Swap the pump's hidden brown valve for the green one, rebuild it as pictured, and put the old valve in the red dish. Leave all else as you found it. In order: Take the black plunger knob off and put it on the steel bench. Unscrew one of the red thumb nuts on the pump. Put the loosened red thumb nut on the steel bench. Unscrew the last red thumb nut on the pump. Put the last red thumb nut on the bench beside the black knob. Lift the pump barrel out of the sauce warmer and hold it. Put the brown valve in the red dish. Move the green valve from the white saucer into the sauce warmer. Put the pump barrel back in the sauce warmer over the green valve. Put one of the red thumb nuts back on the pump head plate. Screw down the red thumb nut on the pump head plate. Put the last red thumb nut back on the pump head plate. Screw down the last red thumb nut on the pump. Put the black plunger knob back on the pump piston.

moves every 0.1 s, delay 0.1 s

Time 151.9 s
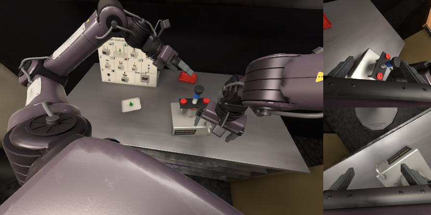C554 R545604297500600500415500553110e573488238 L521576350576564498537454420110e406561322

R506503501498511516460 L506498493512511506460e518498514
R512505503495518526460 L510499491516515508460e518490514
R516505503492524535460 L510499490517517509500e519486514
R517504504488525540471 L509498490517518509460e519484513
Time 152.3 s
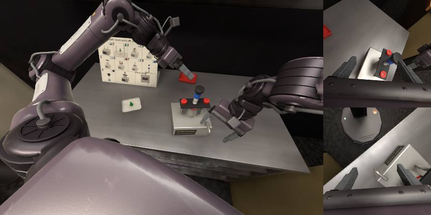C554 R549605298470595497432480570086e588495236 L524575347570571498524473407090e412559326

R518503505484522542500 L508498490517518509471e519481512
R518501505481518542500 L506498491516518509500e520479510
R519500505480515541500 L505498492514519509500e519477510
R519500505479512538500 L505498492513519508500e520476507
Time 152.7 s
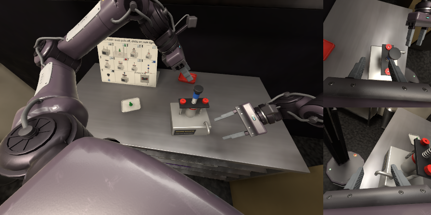C554 R556607301418557495475473593064e613522229 L526575344559581499499500400054e419550332

R518499505478508535500 L506497492512518508500e519476506
R515498503481505528500 L506497491511519508500e521476505
R511498502487503520500 L507497491512520508500e522473503
R505497501493501512500 L507498491512521509500e522470501
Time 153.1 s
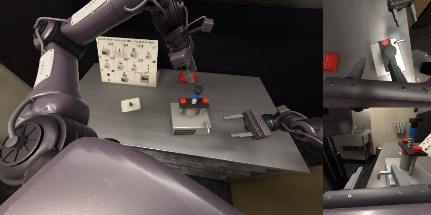C554 R565607303401511495495496600064e619552227 L529574341548588498468516407054e426540334

R501498500497500505500 L507497490511522509500e524469499
L507498491510523509500e525472498
L506499492509523509500e525471495
L506499492508523509500e524469492
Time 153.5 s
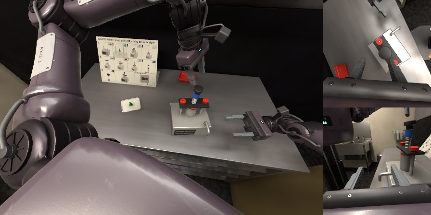C554 R566606303400504495495500600064e619559227 L533573337534594499436523427054e436527333

L506499492507523509500e524468489
L505499492506523509500e525469486
L505498493506524509500e525470483
L505498493505524508500e526470481
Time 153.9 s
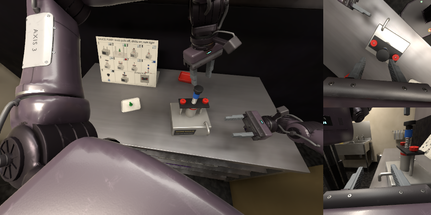C554 R566606303400504495495500600064e619559227 L536573334520598499411518457054e446512328

L504498493504524509500e527471478
L502499494503524509500e528473476
L501501496502524509500e528476474
L500503498501520507500e523484480
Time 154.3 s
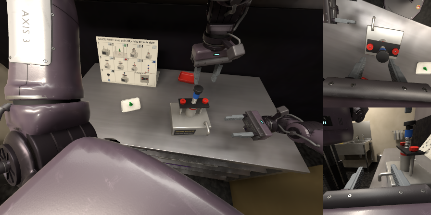C554 R566606303400504495495500600064e619559227 L538573332506600500400506494054e457499319

L499506499501512504500
L498506499500506502500
hold
hold
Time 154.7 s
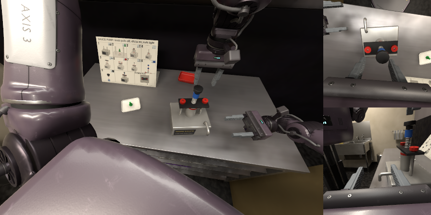C554 R566607304400504495495500600064e619559228 L538575332500600500401500511054e463495313

L498500499
hold
hold
L498499500
R497499499
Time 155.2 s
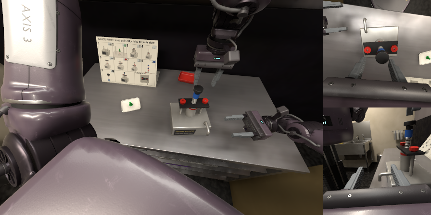C554 R566606303400504495495500600064e619559228 L538576332500600499401500511054e463495313

L497500500
hold
hold
R499499499 L498500499
L495505499501500499500
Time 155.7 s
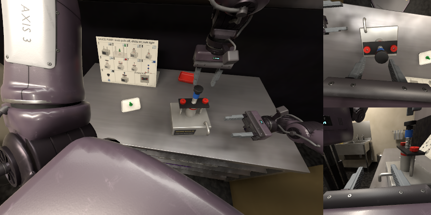C554 R565606303400504495495500600064e619559227 L537576332500600499401500511054e463495314

L491511499
L491515499500499500500
L493515499
L496514499
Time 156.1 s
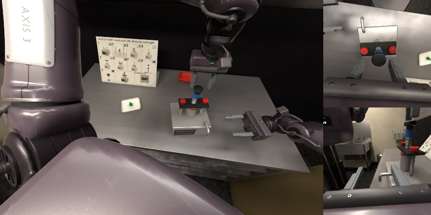C554 R565606303400504495495500600064e619559227 L535580332500600500401500510054e460497316

L498512499
R499499499 L499507499
hold
hold
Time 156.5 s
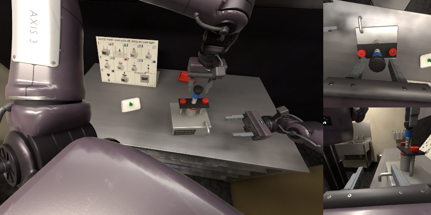C554 R565606303400504495495500600064e619559227 L534585332500600500401500510054e460499318

L499499499500500499466
hold
L498499500500500500500
hold
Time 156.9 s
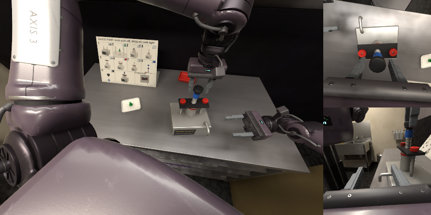C554 R565606303400504495495500600064e619559227 L534585332501600500401501510054e460499318

hold
L499500499
hold
hold
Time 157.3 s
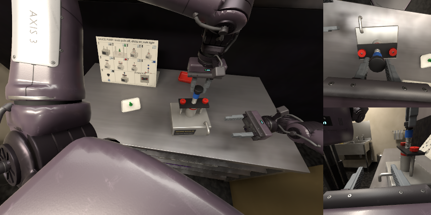C554 R565606303400504495495500600064e619559227 L534585332500600500401500510036e460499318

L499499499
L499493499
L498487499
L498484499
L498482499
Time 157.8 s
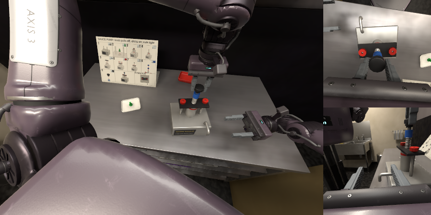C554 R565606303400504495495500600064e619559227 L534583332500600500401500510036e459498317

L499482499
L499483500e504492491
L499484500
L498485499
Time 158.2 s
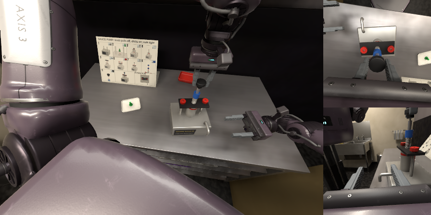C554 R565606303400504495495500600064e619559227 L534575332501600500401501510036e459495314

L498492499
hold
hold
hold
